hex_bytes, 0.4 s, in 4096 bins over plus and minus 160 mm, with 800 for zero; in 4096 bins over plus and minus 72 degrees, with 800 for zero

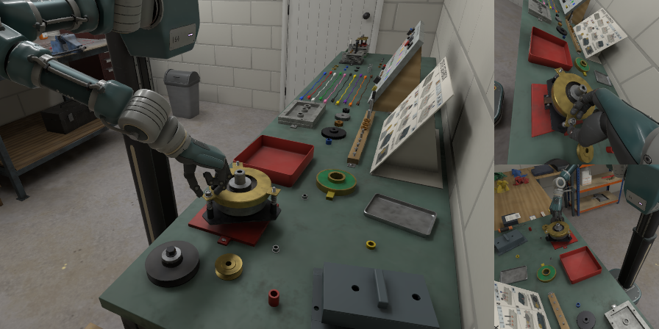R -95 411 596, -1 100 0, 90 1 44, 21, tips 15 29 124, 24 65 125, 6 65 125, -10 40 66, -22 39 59. Base. Camera 534, -1 51 86, 100 2 0

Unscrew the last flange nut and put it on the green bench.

7FB8008047F6806A78C82800800800800800800800800800800800800800800800800800800
